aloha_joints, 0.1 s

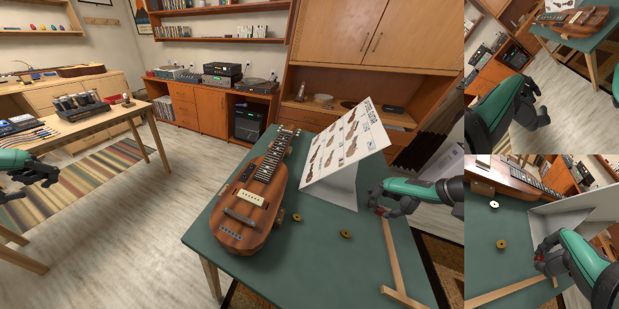R joints 46 112 -58 119 112 -31 -24, 387 -417 903, 1 -1 -100, 91 42 0, 11, tips 14 31 124, 23 55 125, 6 59 126, -10 43 56, -22 42 51. L joints 98 108 -81 109 118 -71 -44, 365 450 1005, 0 0 -100, -73 68 0, 13, tips 17 -27 106, 17 -67 108, 6 -43 74, -10 -40 66, -21 -39 59. Torso joints 225. Base. Head 0 30. Camera 136 0 1292, 79 0 -61, 0 -100 0
[1.712, 1.879, -1.420, 1.894, 2.057, -1.241, -0.771, 0.13, 0.017, -0.027, 0.106, 0.017, -0.067, 0.108, 0.006, -0.043, 0.074, -0.010, -0.040, 0.066, -0.021, -0.039, 0.059, 0.800, 1.956, -1.006, 2.081, 1.956, -0.549, -0.419, 0.12, 0.014, 0.031, 0.124, 0.023, 0.055, 0.125, 0.006, 0.059, 0.126, -0.010, 0.043, 0.056, -0.022, 0.042, 0.051, 0.225, 0.000, 0.000, 0.000, 0.000, 0.524]

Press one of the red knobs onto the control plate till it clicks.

[1.712, 1.879, -1.420, 1.893, 2.057, -1.240, -0.771, 0.14, 0.017, -0.028, 0.106, 0.017, -0.066, 0.107, 0.006, -0.044, 0.073, -0.010, -0.040, 0.066, -0.021, -0.039, 0.060, 0.778, 1.938, -0.931, 2.190, 1.887, -0.581, -0.355, 0.00, 0.016, 0.050, 0.118, 0.022, 0.047, 0.122, 0.006, 0.048, 0.121, -0.010, 0.043, 0.056, -0.021, 0.041, 0.051, 0.225, 0.000, 0.000, 0.000, -0.001, 0.524]
